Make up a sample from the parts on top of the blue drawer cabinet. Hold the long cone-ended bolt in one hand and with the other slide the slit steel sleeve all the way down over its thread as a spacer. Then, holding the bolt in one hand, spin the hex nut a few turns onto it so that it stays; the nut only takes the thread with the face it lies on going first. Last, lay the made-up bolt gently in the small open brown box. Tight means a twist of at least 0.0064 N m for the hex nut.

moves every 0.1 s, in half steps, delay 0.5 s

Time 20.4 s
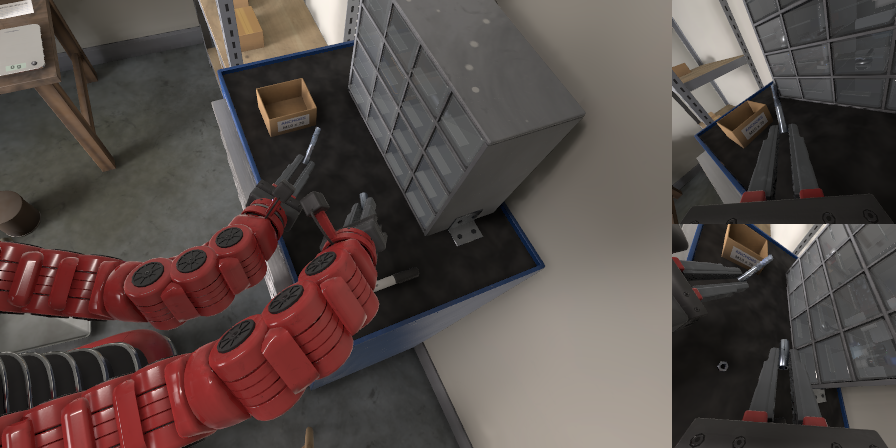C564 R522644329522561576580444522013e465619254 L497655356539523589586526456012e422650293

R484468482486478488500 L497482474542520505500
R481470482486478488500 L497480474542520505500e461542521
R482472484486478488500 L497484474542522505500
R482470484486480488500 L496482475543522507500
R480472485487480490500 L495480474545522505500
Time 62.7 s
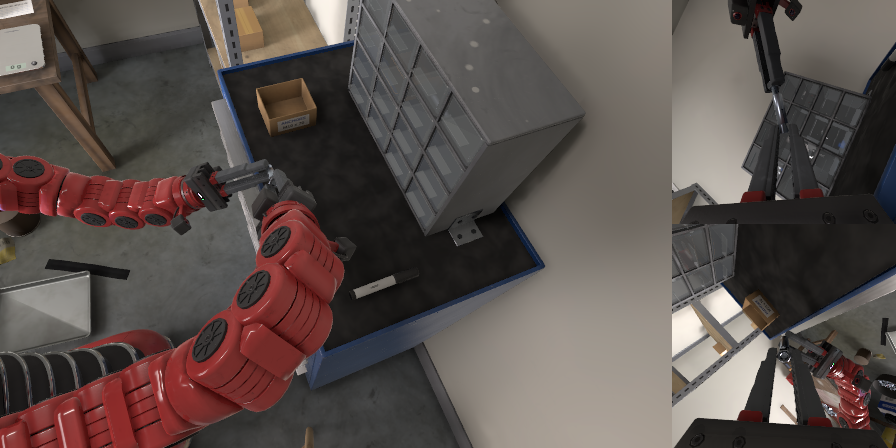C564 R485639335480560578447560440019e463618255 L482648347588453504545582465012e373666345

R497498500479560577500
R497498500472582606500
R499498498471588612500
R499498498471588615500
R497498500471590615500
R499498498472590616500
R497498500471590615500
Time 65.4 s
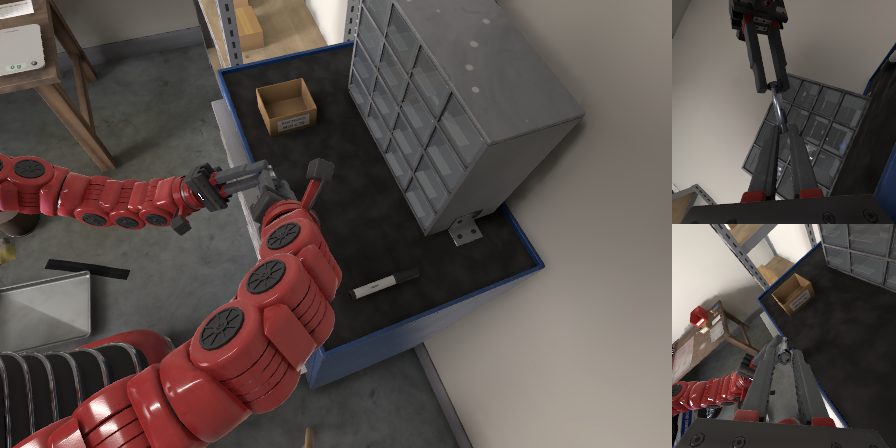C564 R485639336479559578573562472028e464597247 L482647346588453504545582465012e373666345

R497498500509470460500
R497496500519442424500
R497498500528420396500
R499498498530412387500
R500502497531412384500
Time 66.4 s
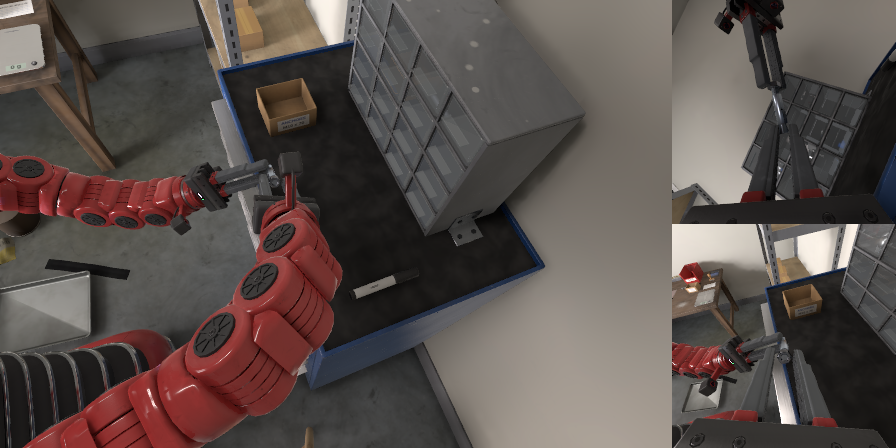C564 R486638335481560578597502522024e463608249 L482648346588453504545582465012e373666345

R496498501528410384500
R497500500529410385500
R497498500529410385500
R497498500529410385500
R499498498528412384500
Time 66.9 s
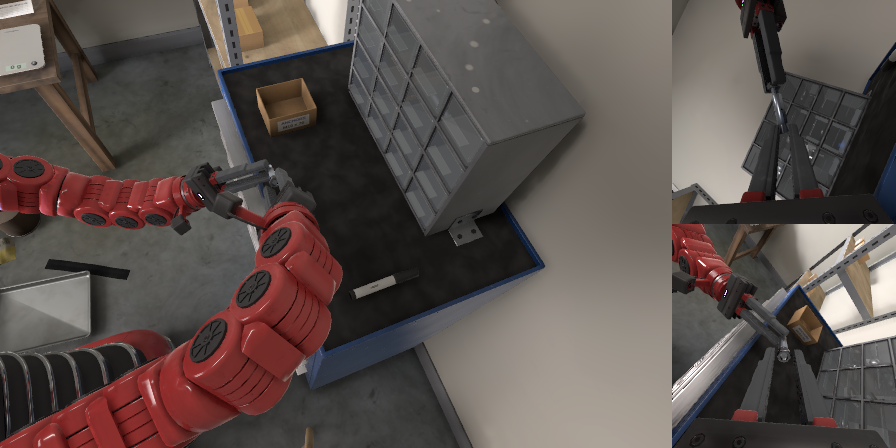C564 R485638335481559578542433561024e462615253 L482648346588453504545582465012e373666345

R499498498530412382500
R496498498531412384500
R494498499529410385500
R499498498529412385500
R497496500529412385500
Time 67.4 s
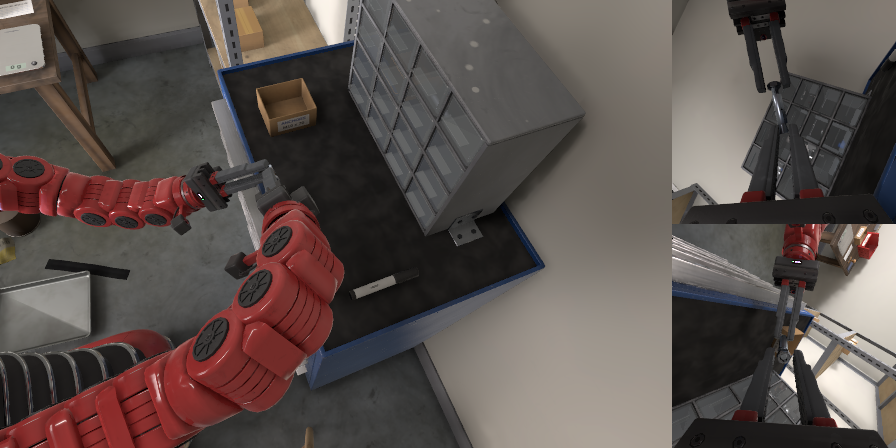C564 R485639335480560578430435531024e463617255 L482647346588453504545582465012e373666345

R499498498531412384500
R497498500527416389490
R497498500519440421500
hold
hold
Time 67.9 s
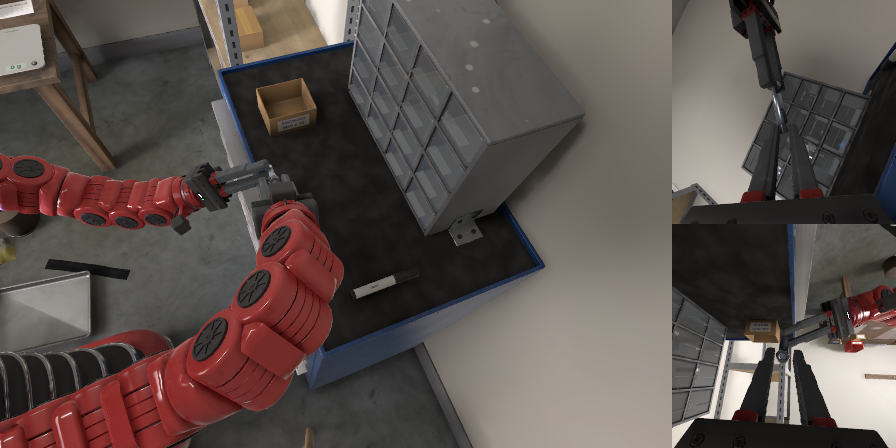C564 R485639335480560578408515465024e463618255 L482648346588453504545582465012e373666345

hold
R499496498502500499493
R499496498502500499504
hold
hold
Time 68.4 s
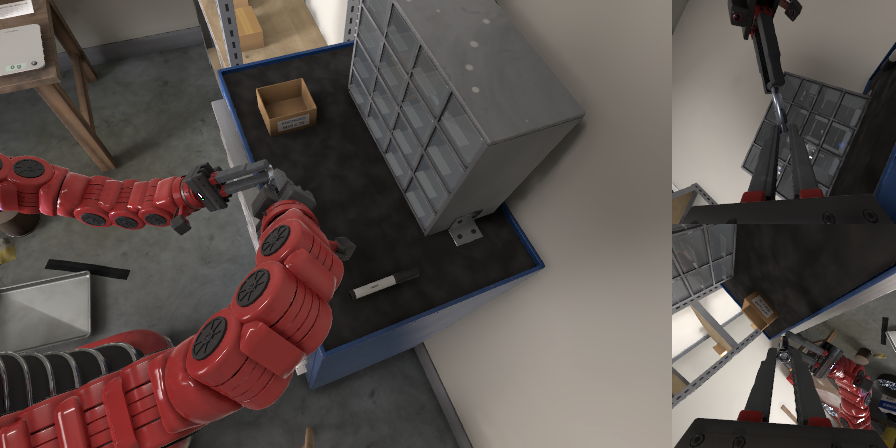C564 R485639335480560577447560440019e463618256 L482648346588453504545582465012e373666345

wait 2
R499498498490530539500
R499498498479560577500
R499498498473584608500
R498498497471588615500
R498498497471588615500
R499496498471588615500
R499498498471588615500
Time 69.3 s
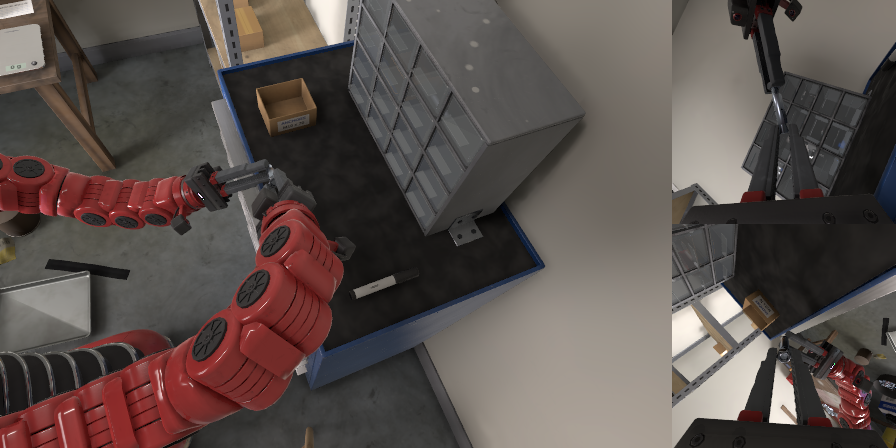C564 R485639335480560578436552443018e463618256 L482647346588453504545582466012e373666345

R497498500471588615500
R496498498471588615500
R496498498470590618500
R496496498470590618500
R499498498472588616500
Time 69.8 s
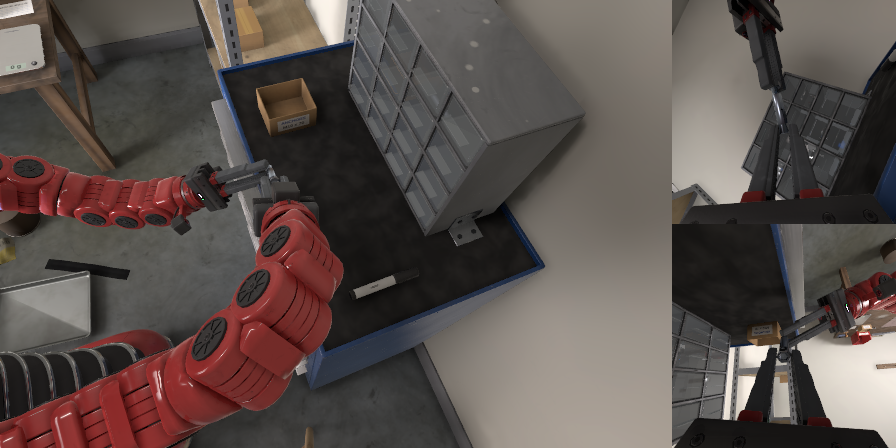C564 R485639335480560578405470499018e463618255 L482647346588453504545582466012e373666345

R499496498471588615500
R499496498471588615500
R497496500471588615500
R496496498471590615500
R498496497471590615500e504472482
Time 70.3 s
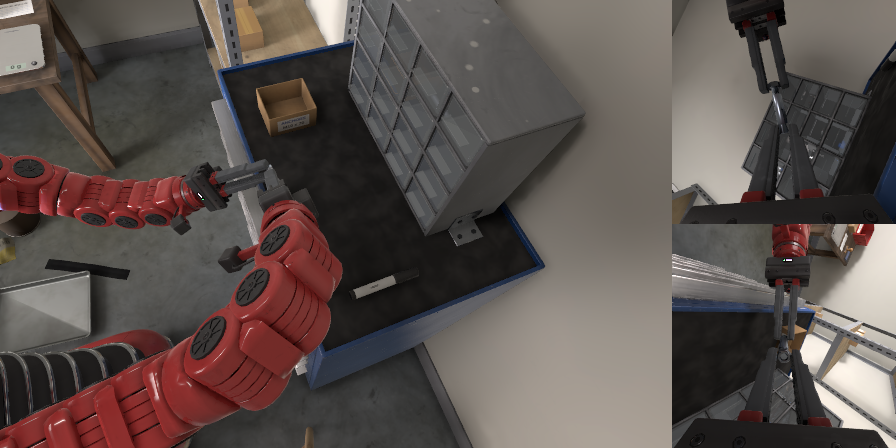C564 R485639336480560578480420557018e462616254 L482647346588453504545582466012e373666345

R499494498471590615500
R499496498471588615500
R498496497471590615500
R496496498471590615500
R498498497473584608510 L499498498
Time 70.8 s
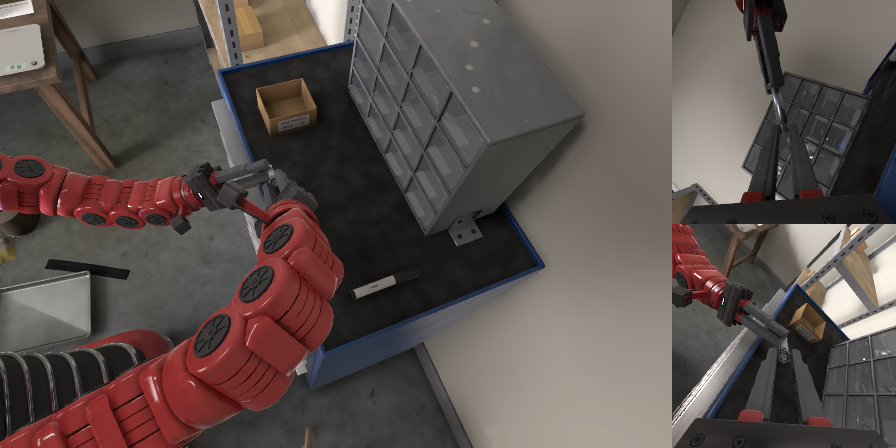C564 R485639336480560577577461550017e462613252 L482648346588453504545582465012e373666345

R498496497481560576507
hold
R498496497497510512500
R497496500502496496500
R497496500510470461500
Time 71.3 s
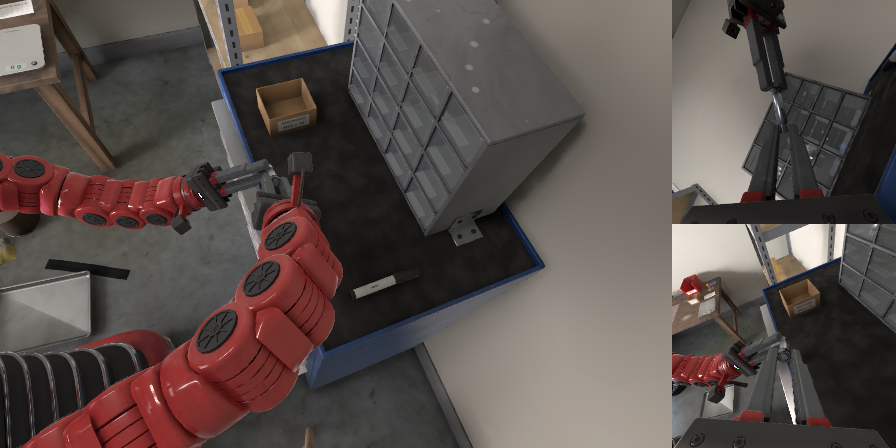C564 R485639336480560578588546487017e463601247 L482647347588452504546582465012e373666345

R497496500521440423500
R497498500527420395500e498558520
R500500497529414385500
R497502500529412385500
R499504498529410385500
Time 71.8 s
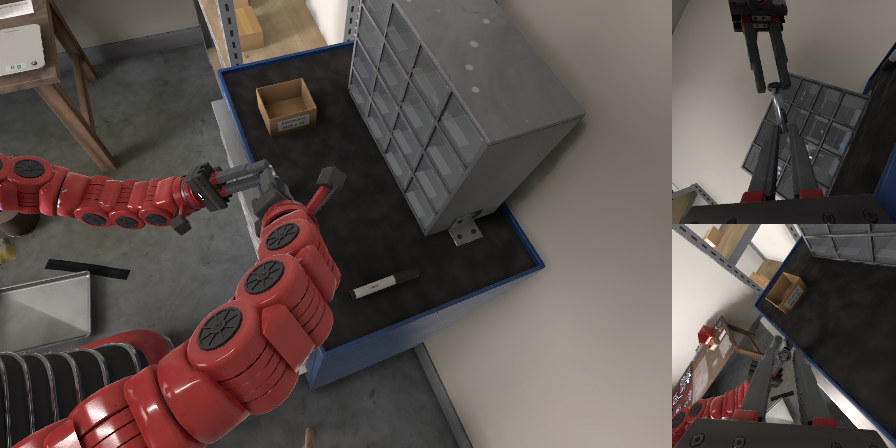C564 R485639336480559578571564469024e463599247 L482648346588453504545582465012e373666345

R497502500531410384500
R496500501531410384500
R496500501531410384500
R497498500528410384500
R496500498528410384500
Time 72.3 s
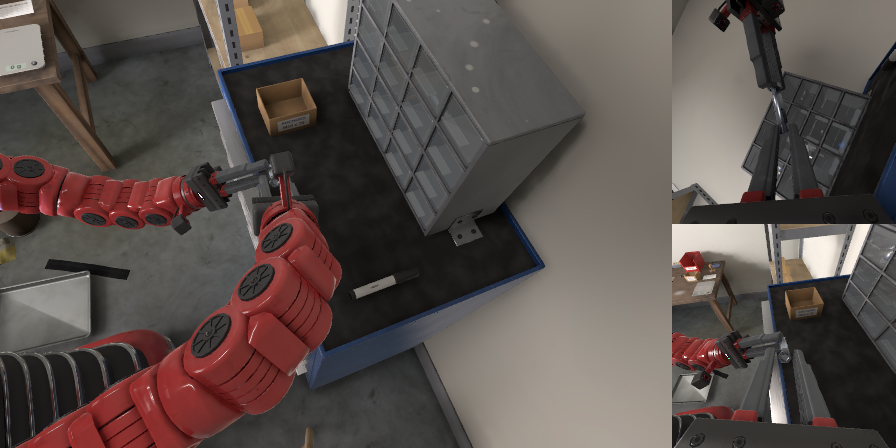C564 R485638335481560578597503522024e462609250 L482648347588453504545582465012e373666345

R497498500528410384500
R497498500531412384500
R499498498531412384500
R497498500529412385500
R499498498528412384500
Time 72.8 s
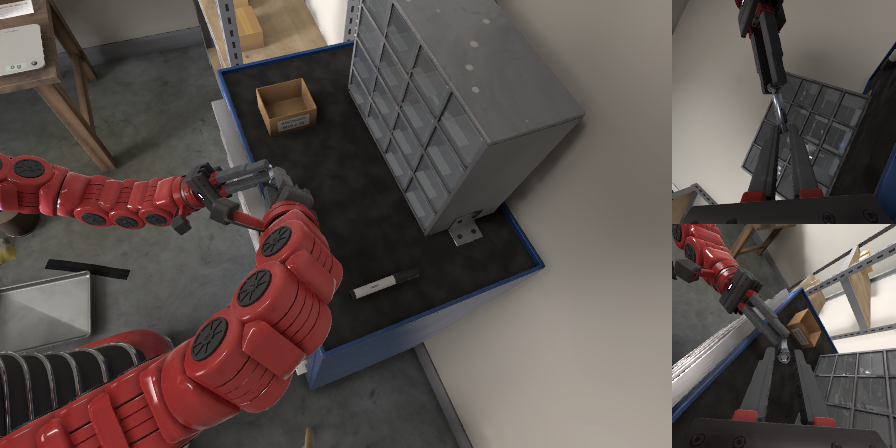C564 R485639335480559578532429562024e462616254 L482648347588453504545582465012e373666345

R497498500529412385500
R497498500529410385500
R497498500529410385500
R497496500530412382500
R498498497531412384500
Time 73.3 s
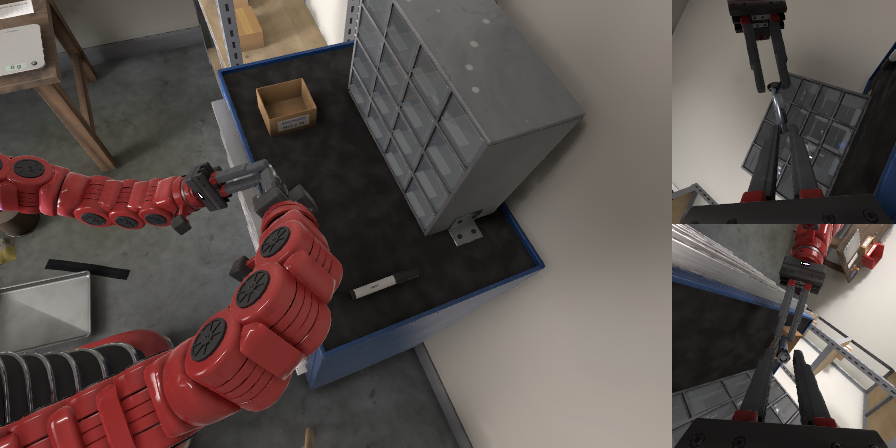C564 R485639336480560578423441525024e462618255 L482648347588453504545582465012e373666345

R496498498529416391490
R499496498520440423500
R499498498511470459500
R499498498
hold
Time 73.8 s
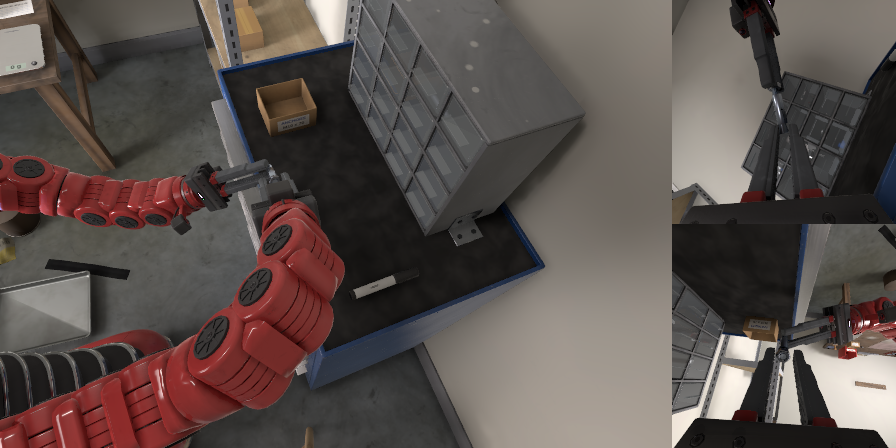C564 R485639336480560578412524459024e463619256 L482648347588453504545582465012e373666345

hold
R499496498490530539493
R499498498479560577504
R499498498473582608500
R499498498471588615500
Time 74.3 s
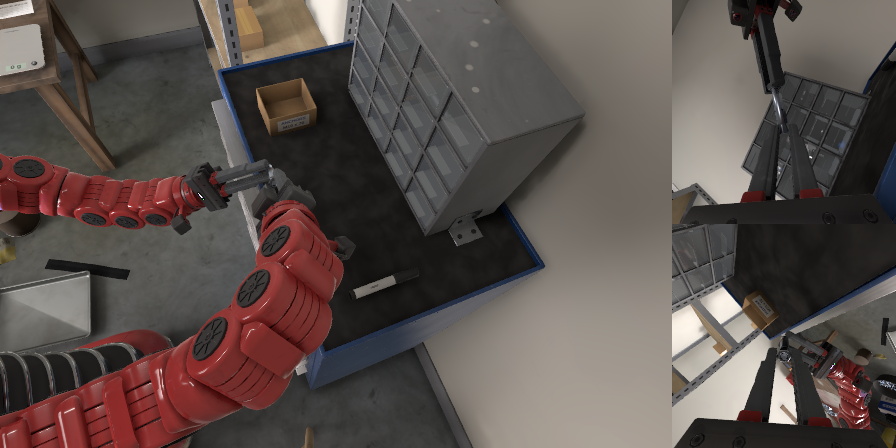C564 R485639336480560578448561440019e463619256 L482648347588453504545582465012e373666345

R499498498471588615500 L498496497499500498500
R497498500471588615500
R497498500471588615500
R497498500471590615500
R497498500469588616500
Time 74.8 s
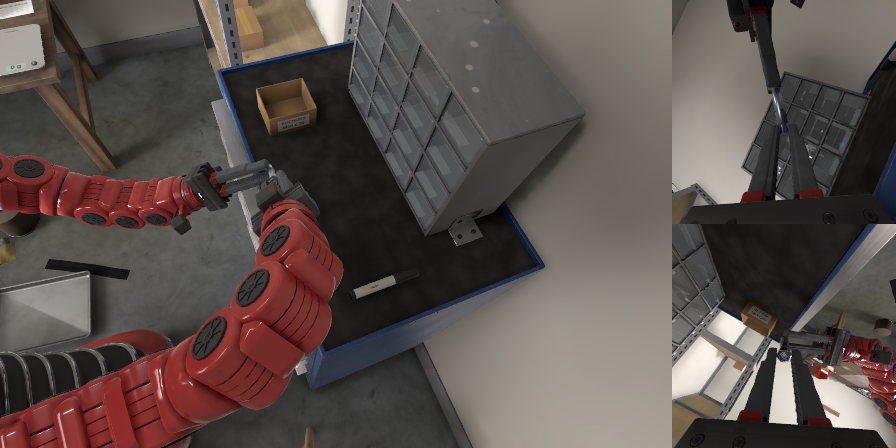C564 R485639336480560578411522460019e463618256 L482648347588453504545582466012e373666345

R496498498470588618500
R497498500472588616500
R497498500471590615500
R497496500471588615500 L499496498
R497496500471588615500
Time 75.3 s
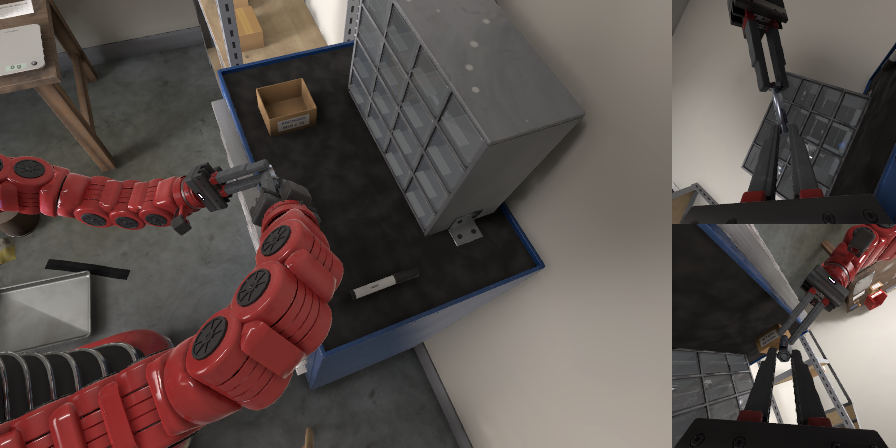C564 R485639336481560578424441527019e462617255 L482648346588453504546582465012e373666345

R497496500472590616500
R497496500472590616500
R497496500472590616500
R497496500472588614500e502470480
R497496500472588614500
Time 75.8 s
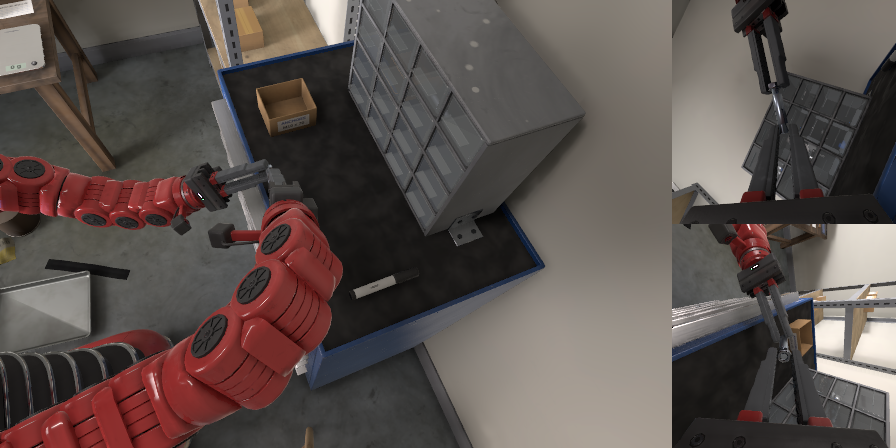C564 R485639336480560577523426563019e462615254 L482647347588453504546582465012e374666345

R498496497471588615500
R498498497471590615500
R498496497471584609510
R498498497479560577506
hold
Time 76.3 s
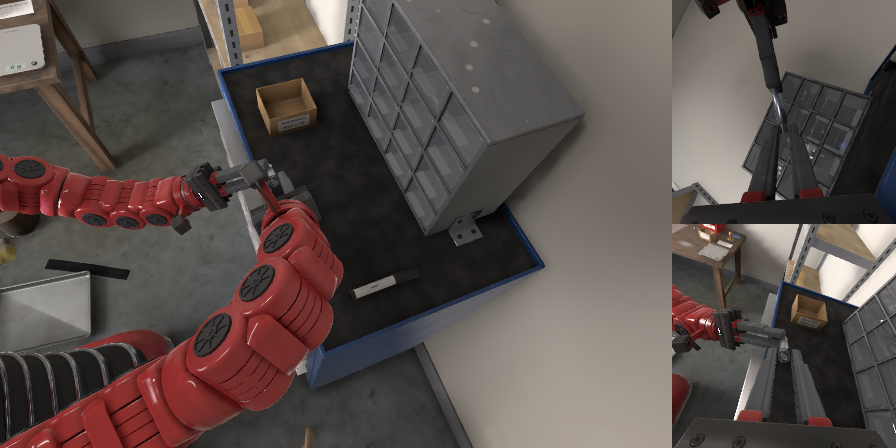C564 R485639336480560578593487535019e462612252 L482647347588452504546582465012e374666345

hold
R499498498501498494500e501492502 Le504500499
R497498500510470461500e501500502 Le506500498
R496496498519442424500
R496496498527420395500
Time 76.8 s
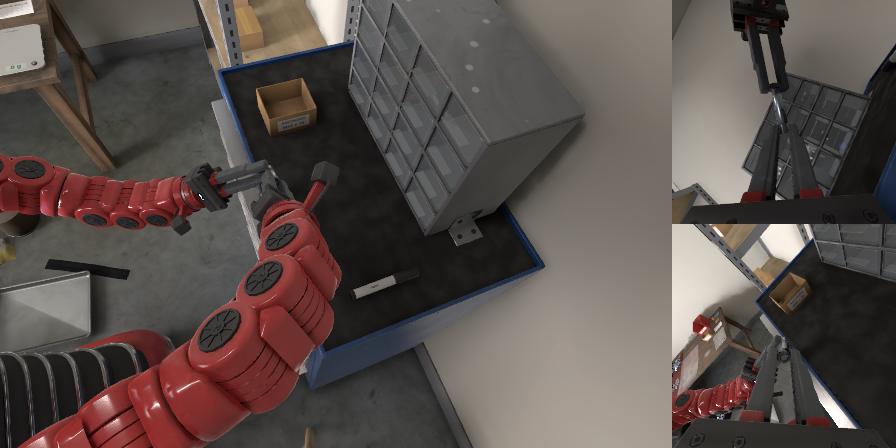C564 R485639336479559578571564470024e463600247 L482648346588453504546582465012e374666345

R499498498529414385500
R500500500531412384500
R498500501531410384500
R497502500529410385500
R497500500529410385500
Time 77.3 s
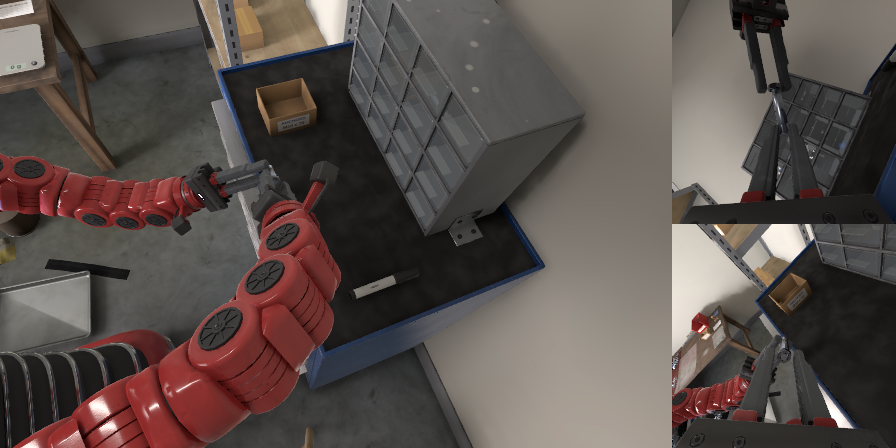C564 R485639336480560578589545489024e463603248 L482647346588453504546582465012e374666345

R497500500529410385500
R497496500530410382500
R496498498528412384500
R496500501529412385500
R497498500529412385500
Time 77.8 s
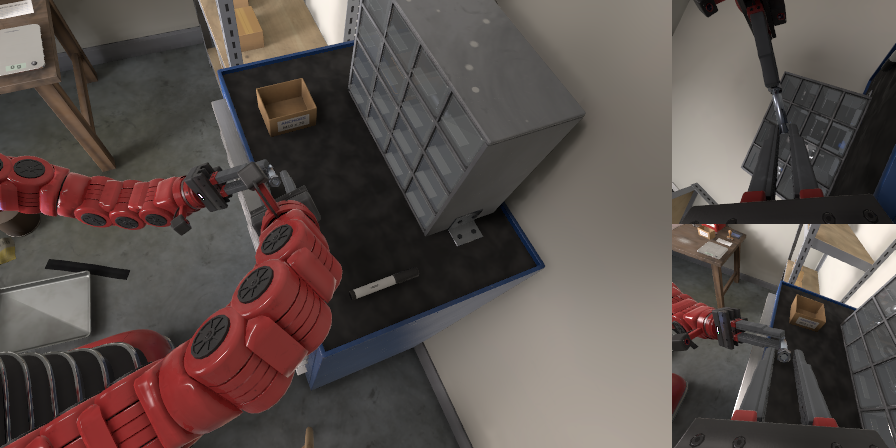C564 R485639336480560578577460550024e462614253 L482648346588453504546582465012e374666345

R497498500531410384500
R499498498531410384500
R497498500529410385500
R499498498528412384500
R497498500530412382500
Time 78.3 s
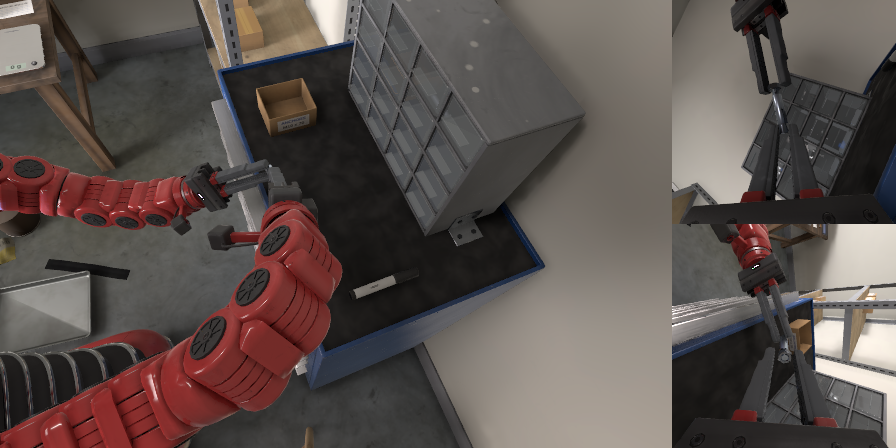C564 R485639336480560578478420556024e462617255 L482647346588453504546582465012e374666345

R498500497531412384500
R497498500529412385500
R499496498529412385500
R497496500527416389490
R497496500521440423500
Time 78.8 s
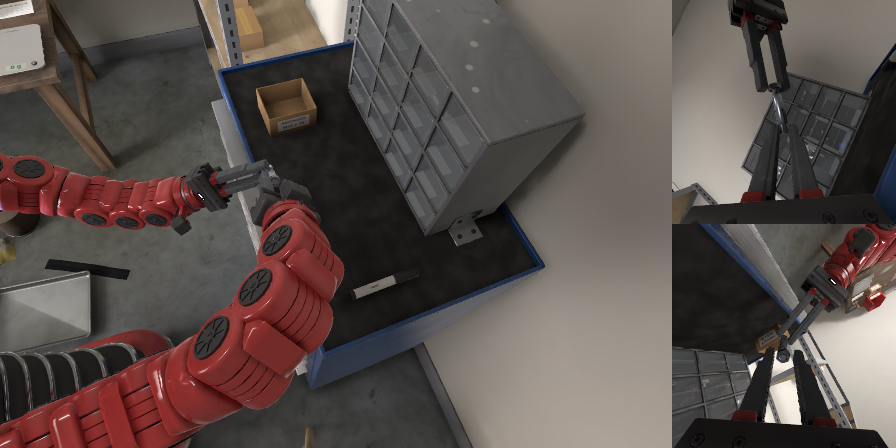C564 R485639336480560578404471498024e462618255 L482648346588453504546582465012e374666345

R499498498511470459500
R499498498503492488493
hold
hold
R499498498490530539500
